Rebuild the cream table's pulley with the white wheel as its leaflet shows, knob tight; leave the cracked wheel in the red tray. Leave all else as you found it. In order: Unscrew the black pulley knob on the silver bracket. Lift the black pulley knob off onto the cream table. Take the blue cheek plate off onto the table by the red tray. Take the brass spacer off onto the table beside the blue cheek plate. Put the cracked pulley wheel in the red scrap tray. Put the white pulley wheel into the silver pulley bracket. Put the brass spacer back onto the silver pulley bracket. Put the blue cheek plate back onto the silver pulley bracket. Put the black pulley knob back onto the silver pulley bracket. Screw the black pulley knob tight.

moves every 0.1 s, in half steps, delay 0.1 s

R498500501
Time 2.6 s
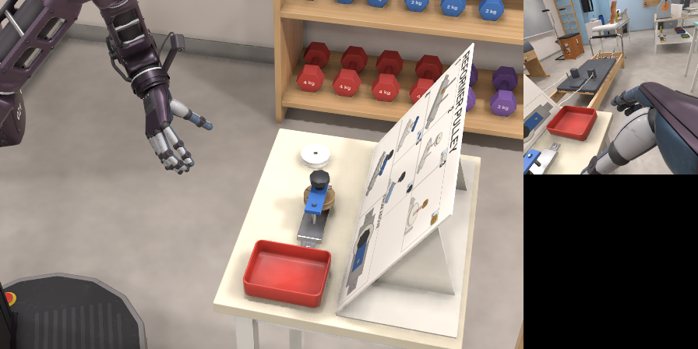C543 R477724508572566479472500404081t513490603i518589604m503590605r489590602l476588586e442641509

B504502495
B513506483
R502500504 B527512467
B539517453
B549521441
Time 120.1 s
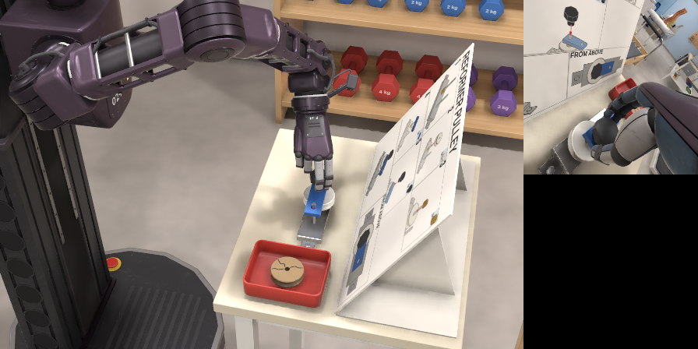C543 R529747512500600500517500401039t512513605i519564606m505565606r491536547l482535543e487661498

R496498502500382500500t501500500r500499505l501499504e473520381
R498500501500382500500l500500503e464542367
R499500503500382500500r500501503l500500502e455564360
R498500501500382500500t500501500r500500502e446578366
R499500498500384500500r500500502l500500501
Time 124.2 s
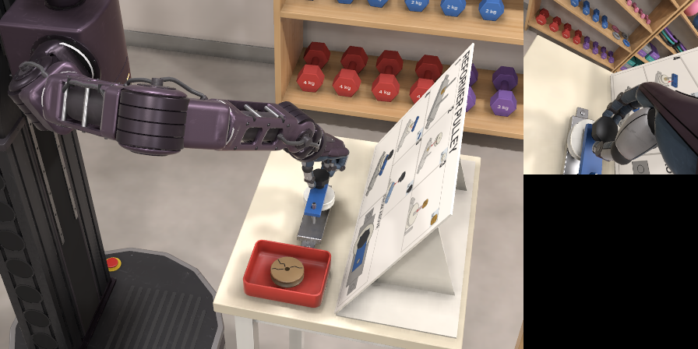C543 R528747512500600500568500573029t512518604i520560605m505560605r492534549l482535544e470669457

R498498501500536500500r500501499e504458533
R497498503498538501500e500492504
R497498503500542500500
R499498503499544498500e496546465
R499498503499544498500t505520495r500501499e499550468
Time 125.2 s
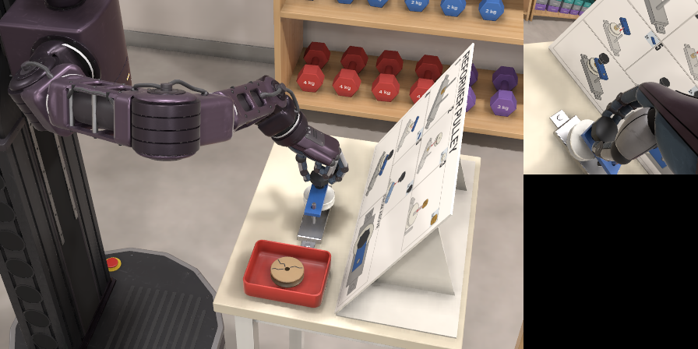C543 R528747512499600500599501490029t513518604i521560606m505560605r492536547l482535543e474673459

R500498504500620500500e552446621
R499498503498620501500e544440636
R499498503498620501500t505520494i498489497e533458627
R499498503498620501500e528482614
R499496503498604501500e520494592
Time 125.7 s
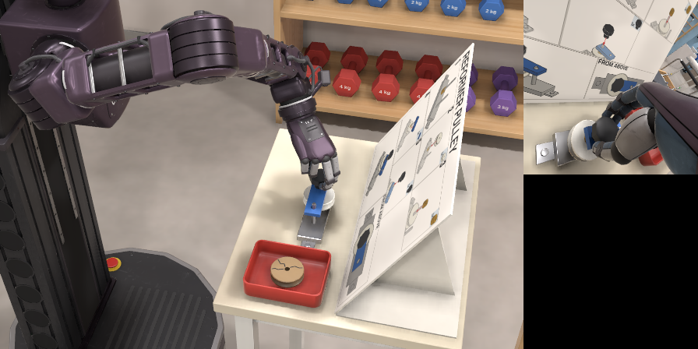C543 R528747512500600500542500409029t512518604i520560605m505560605r492536547l482535543e485663487

R499496503498582501500e513500571
R499496503500550500500
R499496503500522500500
R499496503500506500500
hold
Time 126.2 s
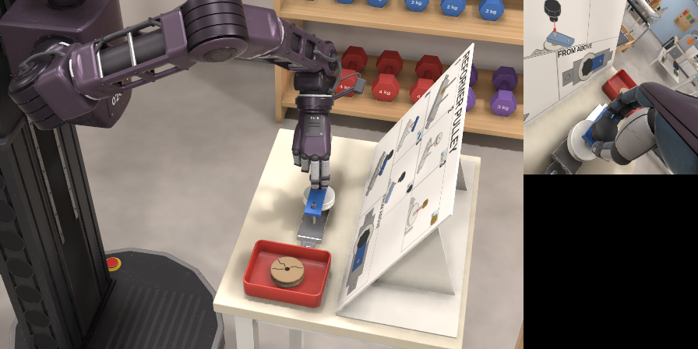C543 R528747512500600499493499400029t513518604i520560605m505560605r492536547l482535543e488663501

hold
R499498503t503513497i499493498m500494498
R499498503500498500500t501503500i500498500m500499500
R499498503500486500500t500499500i500502500m500502500
R499498503501466502500t500497500i500504500m500504500
R501498502501430502500t500494500i500507500m500506500r500500501l500500501e483472481
R498500501501400502500m500506500r500498503e478478444
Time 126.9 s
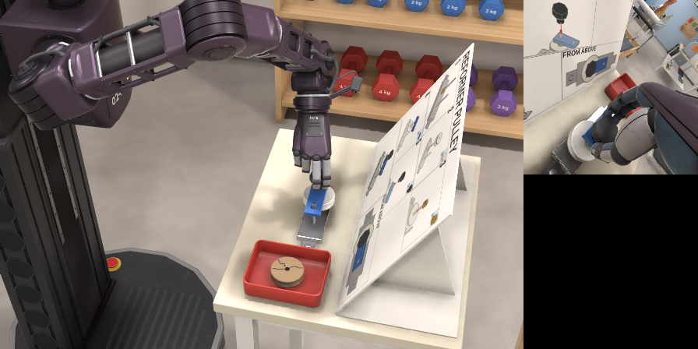C543 R528747512500600499503499400034t513516604i520562606m505562605r492536547l482535543e488662500

R496498502501384502500t500497500i500503500m500503500r500499503l500498504e475500402
R496498502500382500500r500499505l500499503e472520379
R498500501500382500500l501498503e465538369
R497500503502382499500l501499503e457564360
R499500503502382499500r500500502e446576364
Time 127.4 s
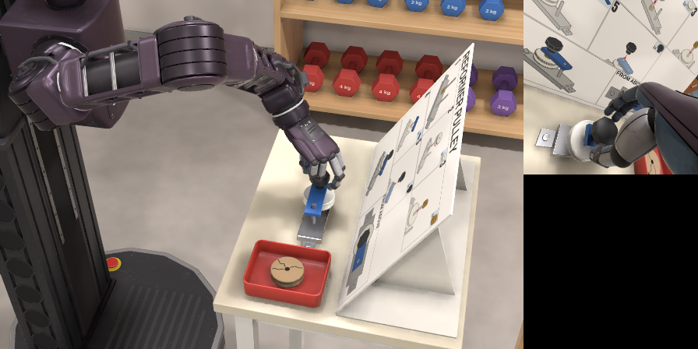C543 R528747512499600499584500446043t513511604i520567606m505567605r492535553l482533547e481663478

R499500498500386500500
R499500498500396500500l500500501
R498500501501408502500t500501500r500499501
R498500501501418502500
R503498501502428499500e494496496
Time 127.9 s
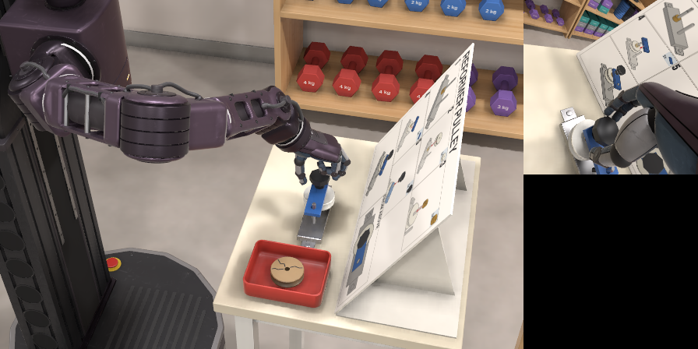C543 R528747512499600499593501537043t513511604i520567606m505567605r492534555l482532550e470671456

R504498500501438497500
R502500499500442500500
R500500500500436500500
R498500501500422500500
R499500503500406500500
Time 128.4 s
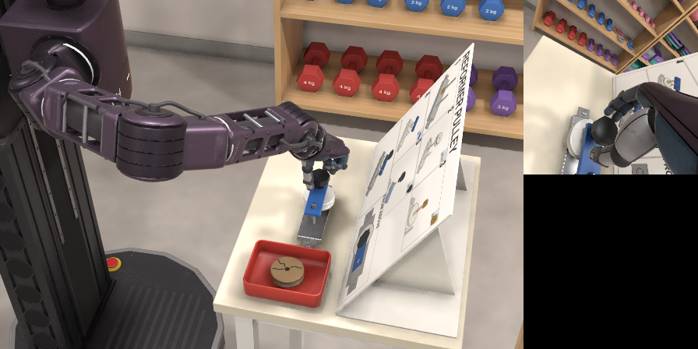C543 R528747512500600499557501582043t513512604i520567606m505567605r492534555l482532550e469679453

R499500503501392502500e545558533
R499500503501386502500
R500498504500398500500
R497498503500420500500e544504555
R499498503498454501500
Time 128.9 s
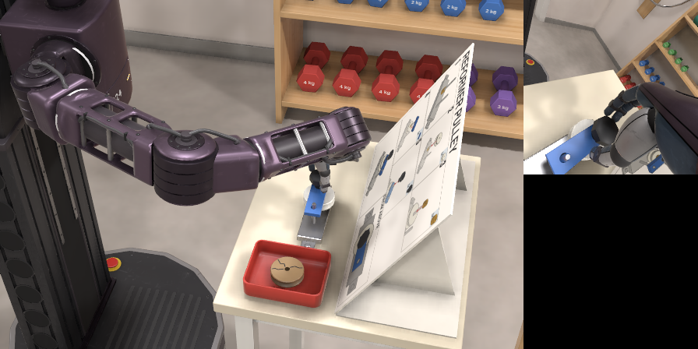C543 R528747512500600500473500596043t513512604i520567606m505567605r492534555l482532550e480693461

R498498501497482499500
hold
hold
hold
Rt500505500i500495500m500495500
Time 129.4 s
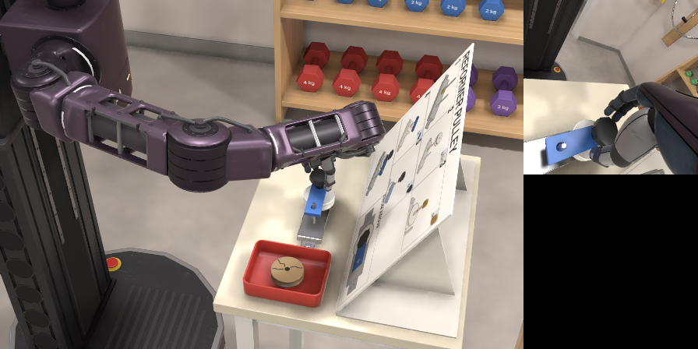C543 R528746512500600500454500589043t513512604i520567606m505567605r492534555l482532550e483692465

R499500503
R499500503t500505500i500494500m500495500
Rt500504500i500494500m500495500
Rt500504500i500494500m500495500
R499500503500502500500t500501500i499498500m500499500
R498500501500516500500t500508499i499496499m500497499r500500499e491488489
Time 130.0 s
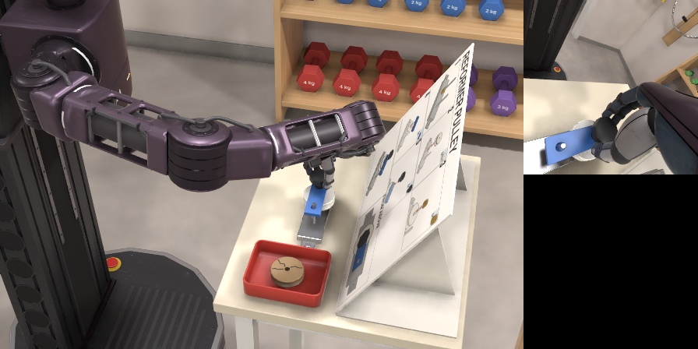C543 R528747512500600500454500589031t513516605i521560606m505560606r492534555l482532550e483692465

R498500501500536500500t501516496i499492497m500494497r500500498l500500498
R498500501499568498500t502520495i499490497m500491497r500500497l501500498
R501498502499598498500e446474441
R501498502499614498500t503520495i498489498m500490497r500500498l501501498
R501498502502614499500r500500498l500500498e455430472
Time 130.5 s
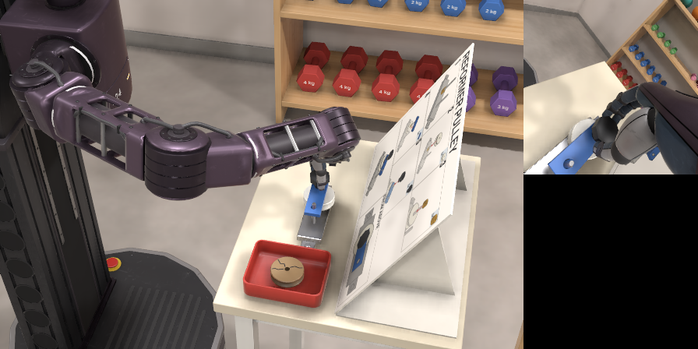C543 R528747512500600498506502600029t512518604i521560605m505560605r492534552l483532548e476688457

R499498503502588499500r500500498l500500498
R499498503502558499500
R499498503502540499500r500500498l500500498
R499498503499536498500
R500498504499534498500
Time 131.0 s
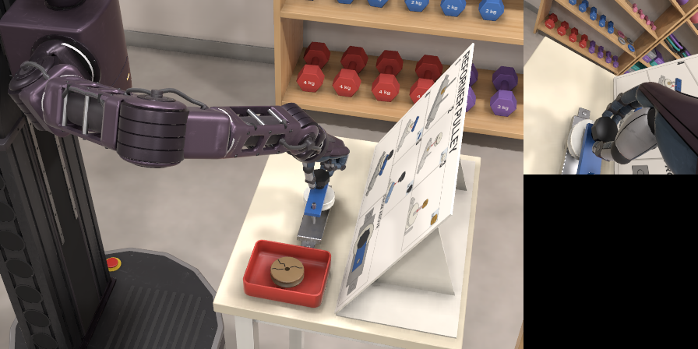C543 R528747512500600500563500577029t512518604i520560606m505560605r492533550l482533545e470673455

R499498503500534500500r499501499l500501499e508436549
R498498501501536502500e504460533
R497500503499538503500e501492506
R499498503500542500500
R499498503499544498500t504520494r500501499l500501499e495546463
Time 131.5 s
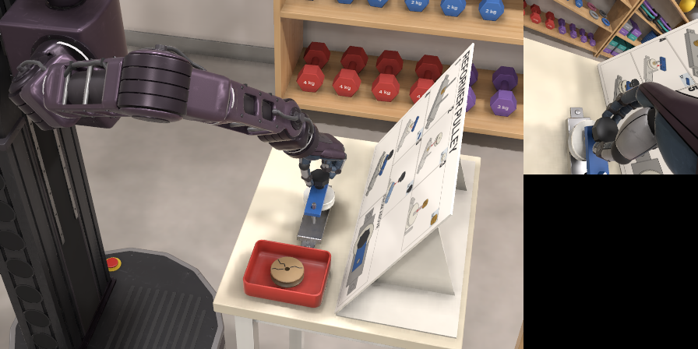C543 R528747512499600499584501554029t511518604i520559606m505560605r491534548l482534544e471661464

R499498503499544498500e498552466
R499498503500546500500e502546475
R499498503500566500500e517544493
R499498503499594498500
R499498503499612498500e551504557
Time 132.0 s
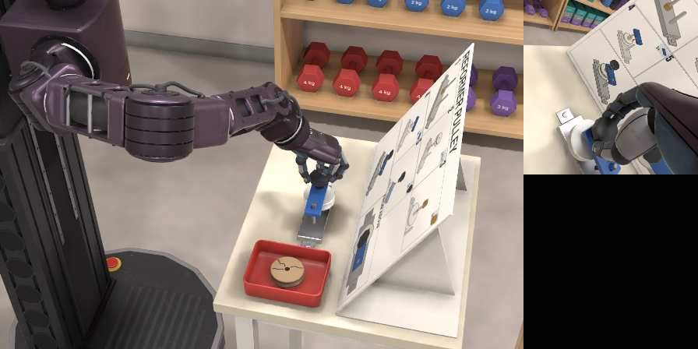C543 R528747512499600500600501509029t512518604i520560606m505560605r491535547l482535543e472672458

R499498503500618500500e557472591
R499498503500620500500e552442621
R499498503497620499500e544438636
R499498503497620499500e534458629
R499498503498618501500e525476618
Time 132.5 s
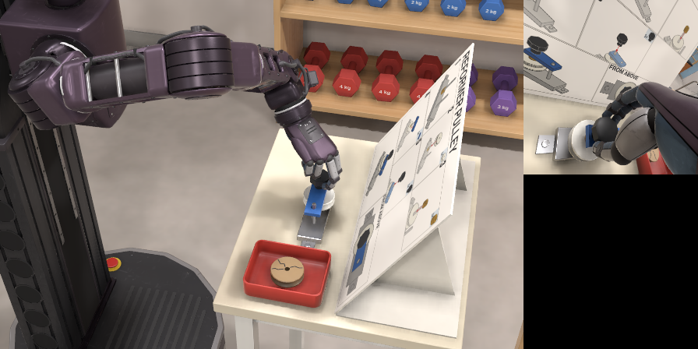C543 R528747512500600500559500419029t512518604i520559606m505560605r491535547l482535543e484665481

R499496503500604500500e517492591
R499496503500582500500e512500569
R499496503500550500500
hold
R499496503500506500500
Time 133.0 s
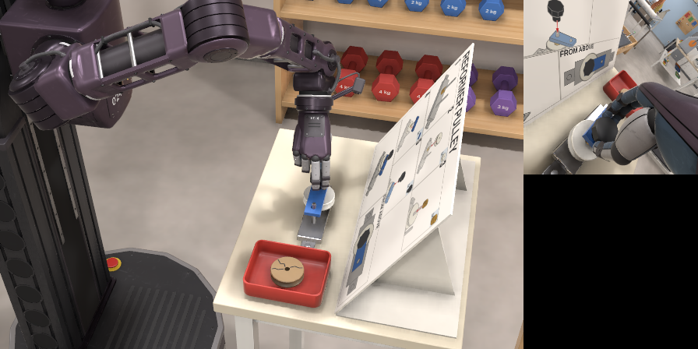C543 R528747512500600500494500400029t512518604i520560606m505560605r491535547l482535543e488663501

Rt505520495m499490497r500501499
hold
Rt503513497i499493498m500494498
R499498503t500503500i500498500m501499500r500499500
R499498503500496500500t499498500i500501500m501502500r500499501
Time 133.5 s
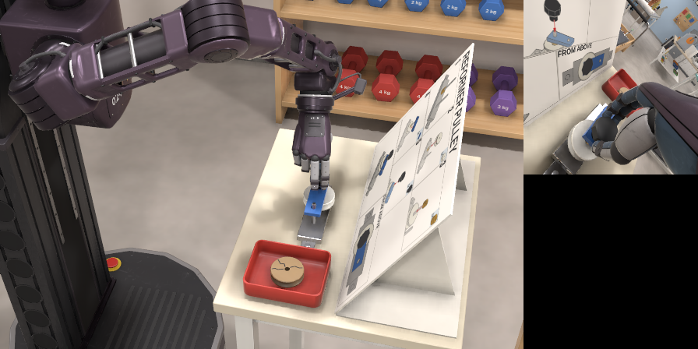C543 R528747512500600500493500400030t513518604i520560606m505561605r492536547l482535543e489663501

R499498503500480500500t499497500i500503500m500503500
R499500503500458500500t499494500i500507500m500506500r500500501l500500501
R498500501500424500500i500507500m500506500r500500502
R496500502501398502500t500497500i500504500m500503500r500499505l500499503e479484435
R496498502501384502500r500499504l501498504e476504399
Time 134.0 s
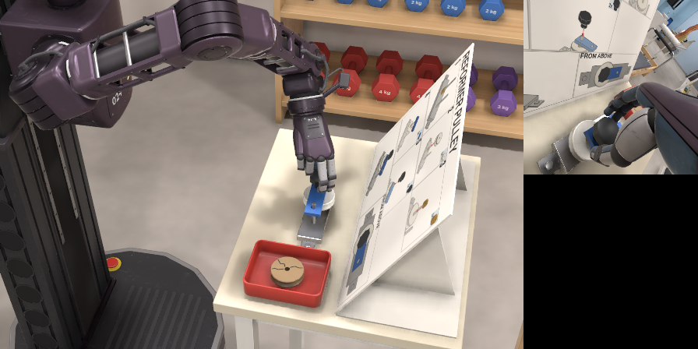C543 R528747512500600500531500405043t512512605i520568606m505567606r492535549l482535544e487660498

R498500501500382500500i500499500l501499505e471520382
R498500501502382499500r500500502e463542370
R499500503502382499500l500500502e452568359
R498500501500384500500r500500502l500500502e445578369
R499500498499388498500r500500502
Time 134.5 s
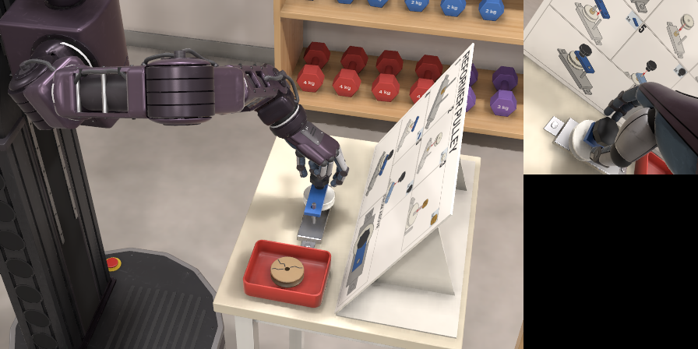C543 R528747513499600500598501479043t512511604i520567606m505567606r492534554l482533549e478667469

R500500500500398500500
R499500503501410502500
R499498503503420501500
R502498499502432499500
R504498498502438499500e497536482
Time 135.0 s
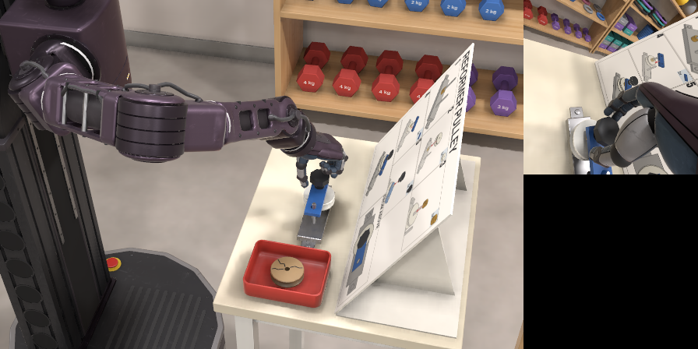C543 R528747512499600499582501558043t512511604i520567606m505567606r492534555l482533550e470671456

R503500501500440500500
R500500500500434500500
R498500501500418500500
R498500501500402500500
R497500503500392500500
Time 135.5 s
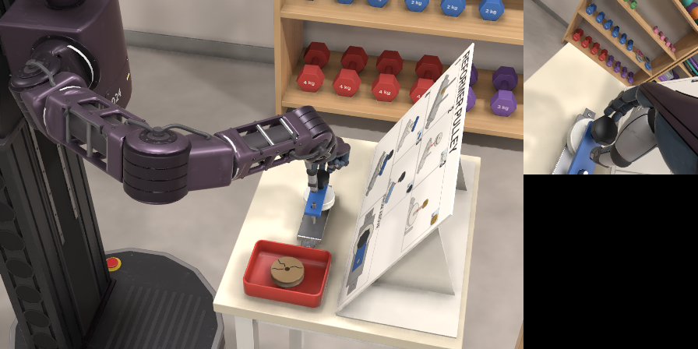C543 R528747512500600499533501594043t512511604i520567606m505567606r492534555l482533550e470685452

R500500504500388500500e558536558
R500500504500402500500e556508565
R500498504500426500500e548488560
R498498501498458501500
R498498501
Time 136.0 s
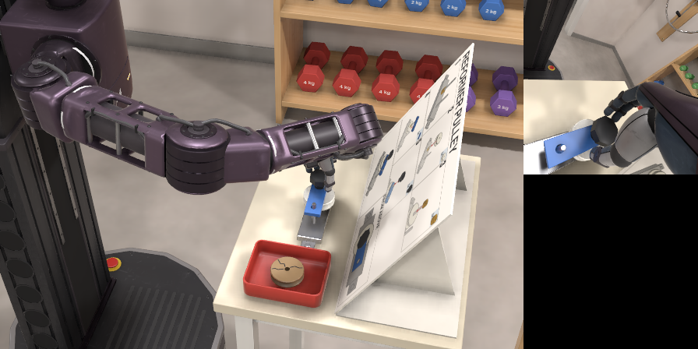C543 R528747512500600501455499589043t512511604i520567606m505567606r492534555l482533550e482692464

hold
hold
Rt500505500i500494500m500494500
hold
Rt500505500i500493500m500494500
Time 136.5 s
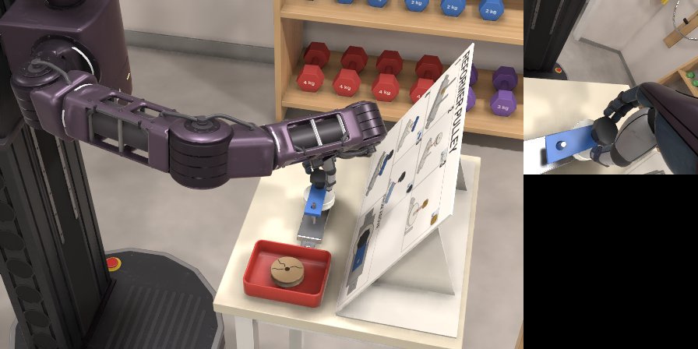C543 R528747512500600500452500588038t512514605i520564606m505564606r492534555l482533550e484692466

R496500502t500504500i500492500m500494500
Rt500504500i500497499m500497500
R498500501499504498500t501505499i499496499m500498499
R500500500499516498500t502513498i499493498m500495498r500500498l500500498
R498498501500536500500t502519495i498489497m500491496e480490474
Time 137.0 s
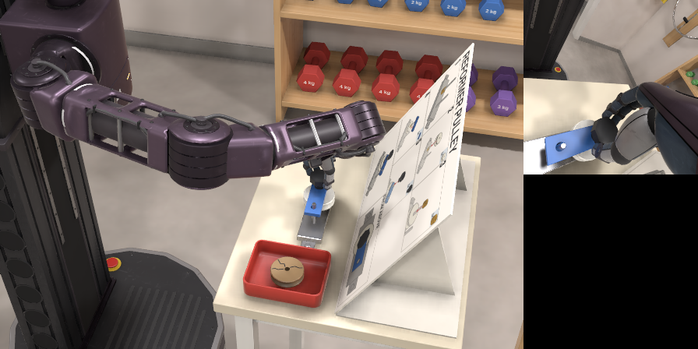C543 R528747512500600500454501589031t512516605i520560606m505560606r492534555l482533550e483692466

R498498501500568500500t502519495r500500497l501500498
R498498501499600498500t503520495i498487497m500489497l501500498e446468441
R498498501499616498500r500500498
R499498503501614497500r500500498l500500498e452428469
R499498503504586498500r500500498l500500498
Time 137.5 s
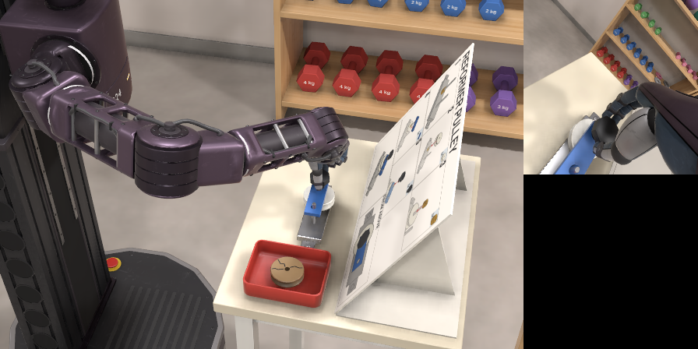C543 R528747512500600498526502597029t512518604i520559606m505560605r492534552l483533547e474685455

R498498501502556499500
R499498503500540500500r500500498l500500498
R499498503500536500500
R499498503500536500500
R496498502500534500500r500501499l500501499e506432550
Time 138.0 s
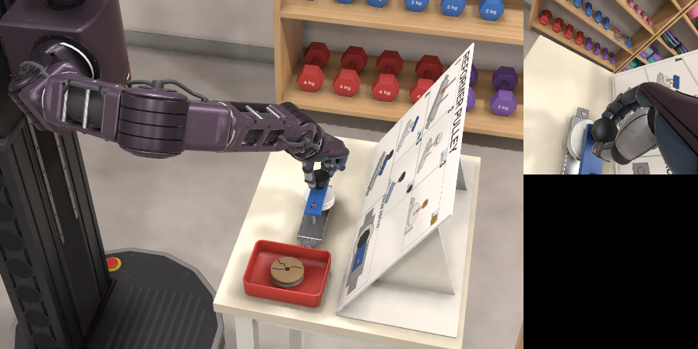C543 R528747512500600500566500575029t512518605i520559606m505559606r492534549l482533544e470670457

R496498502500536500500e503452538
R496498502500538500500e500486509
R496498502500540500500
R499498503499542498500t504520495m499489496r499501499l500501499e496544465
R499498503499542498500e498552464
